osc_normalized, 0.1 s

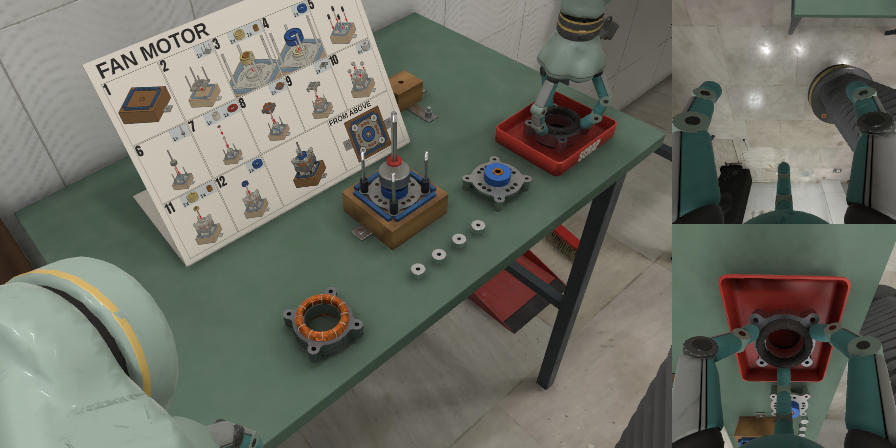R 374 -507 46, 0 0 -100, -51 86 0, 64, tips 0 -40 146, 36 20 146, -34 19 146. L 539 289 232, 0 0 -100, 0 -100 0, 142, tips 0 82 147, 71 -41 147, -71 -41 147. Base. Camera 377 362 676, 29 -63 -72, -93 -35 -7

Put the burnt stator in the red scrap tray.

[0.000, 0.000, 0.000, 0.000, 0.000, 0.000, 0.02, 0.000, -0.012, 0.000, 0.008, 0.006, 0.000, -0.008, 0.006, 0.000, 0.000, 0.000, 0.000, 0.000, 0.000, 0.000, -1.00, 0.000, 0.000, 0.000, 0.000, 0.000, 0.000, 0.000, 0.000, 0.000, 0.000, 0.000, 0.000]
